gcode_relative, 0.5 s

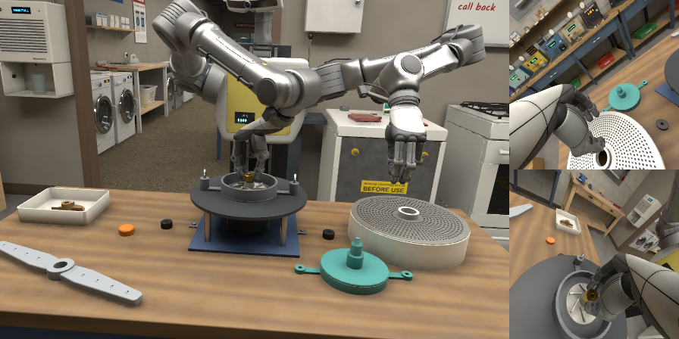R 551 6 963, 0 0 -100, -61 -79 0, 19, tips 16 32 134, 26 67 135, 8 68 135, -11 47 60. L 581 325 993, 0 0 -100, -100 0 0, 39, tips 14 -23 134, 26 -78 135, 7 -78 135, -11 -43 71. Base. Camera 1382 57 1245, -95 -5 -31, -6 100 4

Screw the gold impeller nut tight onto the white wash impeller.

T1 G91 G1 X0.8 Y-0.7 Z-0.3 A-0.2 B0.1 C-59.3 S3.6
T2 G91 G1 X0.0 Y-0.3 Z0.1 A0.0 B0.0 C0.0 S38.9
